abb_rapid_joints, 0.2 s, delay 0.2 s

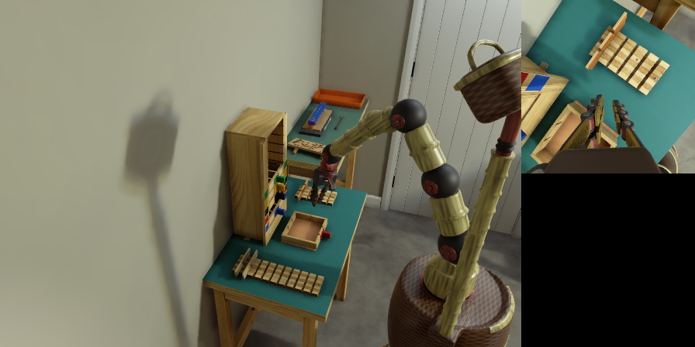R joints 13 29 2 107 3 27 20, 653 -138 72, 24 -4 -97, -56 -82 -11, 19. Torso joints 70. Base. Camera -131 1192 1268, 53 -64 -56, -78 -62 -3
MoveAbsJ [13.1,29.5,1.8,107.1,2.6,27.5,19.6], vmax, fine, tool0;
g_MoveTo 18.5;
Set_torso [70.4];
Set_base [0.0,0.0,0.0];

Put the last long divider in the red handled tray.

MoveAbsJ [14.2,38.7,-1.1,93.4,-0.7,40.3,36.6], vmax, fine, tool0;
Set_base [-0.2,0.1,0.0];
